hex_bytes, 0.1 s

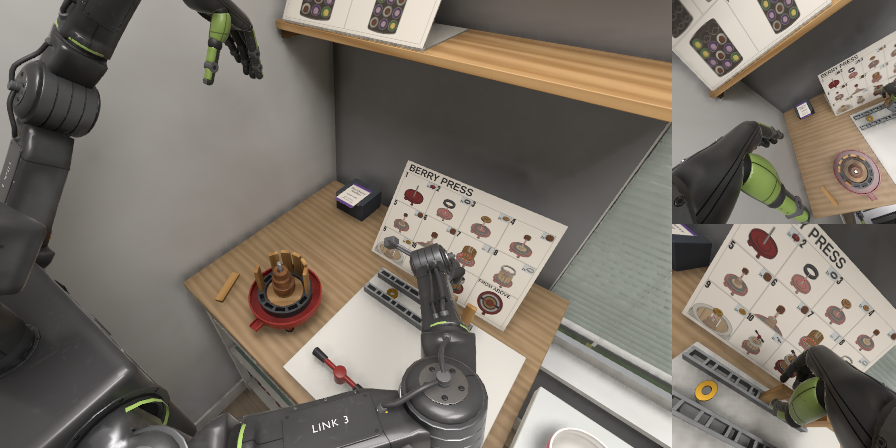R 228 692 498, 0 100 0, 66 0 75, 15, tips 15 26 124, 15 68 125, 6 43 74, -10 40 66, -21 40 59. L -187 211 615, -10 97 -20, -49 -22 -84, 96, tips 15 12 123, 21 -106 124, 4 -106 125, -13 -107 122, -28 -104 102. Base. Camera 1651, -2 69 72, 100 2 0

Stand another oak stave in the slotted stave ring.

800800800800800800E9E800800800800800800800800800800800800800800800800800800800800800000800800800800800800800800800800800800800800800800800800
